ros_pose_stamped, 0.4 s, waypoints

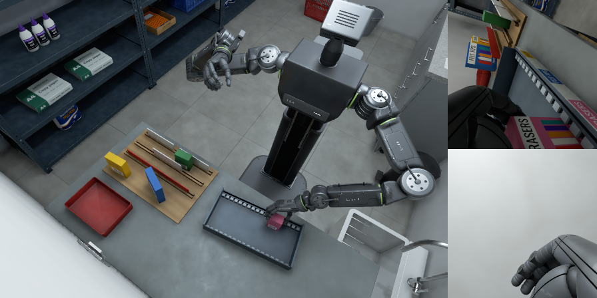R 445 -206 578, 56 80 -20, 81 -48 33, 17, tips 13 24 104, 18 54 106, 3 54 105, -10 55 102, -23 57 92. L 498 114 78, 50 4 -86, -11 99 -2, 56, tips 12 -5 105, 18 -73 105, 3 -73 106, -11 -73 102, -23 -70 92. Base. Camera 968 83 1121, -50 -25 -83, -53 84 6
right_pose: {position: {x: 0.4454, y: -0.2061, z: 0.5778}, orientation: {x: -0.617, y: -0.471, z: -0.601, w: 0.192}}
right_gripper: {position: 0.0173}
right_thumb: {thumb_x: 0.0128, thumb_y: 0.0243, thumb_z: 0.1043}
right_index: {index_x: 0.0177, index_y: 0.0541, index_z: 0.1058}
right_middle: {middle_x: 0.0034, middle_y: 0.0541, middle_z: 0.1054}
right_ring: {ring_x: -0.0105, ring_y: 0.0550, ring_z: 0.1023}
right_little: {little_x: -0.0229, little_y: 0.0567, little_z: 0.0917}
left_pose: {position: {x: 0.4981, y: 0.1143, z: 0.0778}, orientation: {x: -0.056, y: 0.963, z: 0.004, w: 0.262}}
left_gripper: {position: 0.0557}
left_thumb: {thumb_x: 0.0123, thumb_y: -0.0050, thumb_z: 0.1047}
left_index: {index_x: 0.0182, index_y: -0.0733, index_z: 0.1054}
left_middle: {middle_x: 0.0031, middle_y: -0.0734, middle_z: 0.1058}
left_ring: {ring_x: -0.0115, ring_y: -0.0732, ring_z: 0.1024}
left_little: {little_x: -0.0232, little_y: -0.0698, little_z: 0.0917}
base: {forward: 0.0000, left: 0.0000, turn_left: 0.000}

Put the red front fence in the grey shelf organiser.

right_pose: {position: {x: 0.4479, y: -0.2107, z: 0.5790}, orientation: {x: -0.619, y: -0.477, z: -0.593, w: 0.193}}
right_gripper: {position: 0.0170}
right_thumb: {thumb_x: 0.0129, thumb_y: 0.0240, thumb_z: 0.1043}
right_index: {index_x: 0.0176, index_y: 0.0541, index_z: 0.1058}
right_middle: {middle_x: 0.0034, middle_y: 0.0544, middle_z: 0.1048}
right_ring: {ring_x: -0.0105, ring_y: 0.0549, ring_z: 0.1024}
right_little: {little_x: -0.0229, little_y: 0.0566, little_z: 0.0917}
left_pose: {position: {x: 0.4983, y: 0.1145, z: 0.0823}, orientation: {x: -0.056, y: 0.963, z: 0.004, w: 0.263}}
left_gripper: {position: 0.0649}
left_thumb: {thumb_x: 0.0123, thumb_y: 0.0002, thumb_z: 0.1046}
left_index: {index_x: 0.0181, index_y: -0.0779, index_z: 0.1054}
left_middle: {middle_x: 0.0032, middle_y: -0.0780, middle_z: 0.1058}
left_ring: {ring_x: -0.0105, ring_y: -0.0782, ring_z: 0.1024}
left_little: {little_x: -0.0231, little_y: -0.0788, little_z: 0.0906}
